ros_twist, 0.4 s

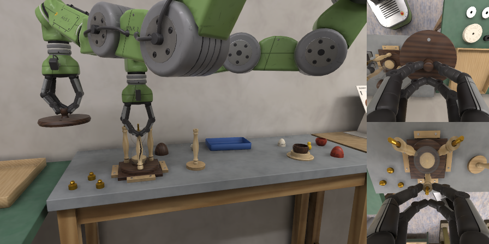R 544 116 157, 0 0 -100, -39 -92 0, 15, tips 18 -15 146, 18 15 146, -18 6 143, -18 -7 143. L 625 304 239, 0 0 -100, 39 92 0, 15, tips 19 16 146, 18 -15 146, -18 -7 143, -18 4 143. Base. Camera -131 440 334, 79 -58 -20, -60 -80 -1

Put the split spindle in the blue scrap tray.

right_twist: {linear: {x: 0.002, y: -0.001, z: 0.030}, angular: {x: 0.00, y: 0.00, z: 0.00}}
right_gripper: {position: 0.000}
right_thumb: {thumb_x: 0.000, thumb_y: 0.000, thumb_z: 0.000}
right_index: {index_x: 0.000, index_y: 0.000, index_z: 0.000}
right_middle: {middle_x: 0.000, middle_y: 0.000, middle_z: 0.000}
right_ring: {ring_x: 0.000, ring_y: 0.000, ring_z: 0.000}
left_twist: {linear: {x: 0.000, y: 0.000, z: 0.000}, angular: {x: 0.00, y: 0.00, z: 0.00}}
left_gripper: {position: 0.001}
left_thumb: {thumb_x: 0.000, thumb_y: 0.000, thumb_z: 0.000}
left_index: {index_x: 0.000, index_y: 0.000, index_z: 0.000}
left_middle: {middle_x: 0.000, middle_y: 0.000, middle_z: 0.000}
left_ring: {ring_x: 0.000, ring_y: 0.000, ring_z: 0.000}
cmd_vel: {linear: {x: 0.000, y: 0.000}, angular: {z: 0.000}}
